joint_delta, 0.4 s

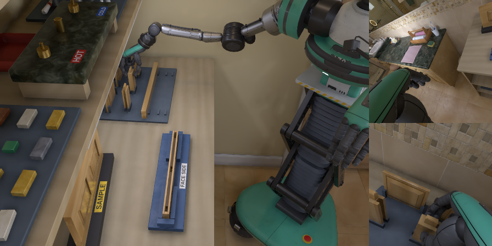R joints 6 46 43 59 47 -59 1, 376 -743 963, 26 20 -94, 64 -77 1, 23, tips 16 28 124, 24 67 125, 6 66 125, -10 40 65, -22 39 59. L joints 77 45 -42 111 60 -107 47, 480 183 1290, 0 0 -100, -100 0 0, 96, tips 15 12 123, 21 -106 124, 4 -106 125, -13 -107 122, -28 -104 102. Torso joints 388. Base. Camera 1088 294 1836, -51 -51 -69, -70 71 0

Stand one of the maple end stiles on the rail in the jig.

R499499500500499502500497t500506501i498498500m498498502r500500501l500500501 B500500500
